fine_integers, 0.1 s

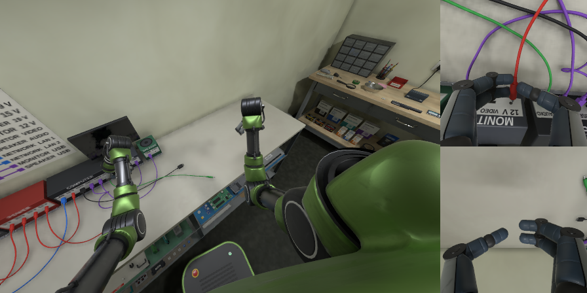R 584 -380 1045, 27 12 -96, -39 92 0, 16, tips 0 -17 130, 12 16 130, -12 16 130. L 663 280 899, 10 6 -99, -28 96 3, 5, tips 0 12 128, 12 -8 130, -12 -11 130. Base. Head -24 50. Camera 106 -32 1601, 58 -26 -77, -41 -91 0
58437,-38003,104518,-5615,27929,886,1578,0,-1694,12979,1152,1636,13045,-1152,1553,13027,66289,27953,89933,-4234,30082,684,503,0,1242,12798,1152,-845,13043,-1152,-1096,13007,0,0,0,-4197,8737

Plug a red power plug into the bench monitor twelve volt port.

58418,-38000,104522,-5617,27927,895,1559,0,-1687,12985,1152,1697,13045,-1152,1541,13033,67646,28523,88204,-4366,30891,709,0,0,468,12400,1151,-231,12725,-1151,-419,12668,-3,0,2,-4197,8737
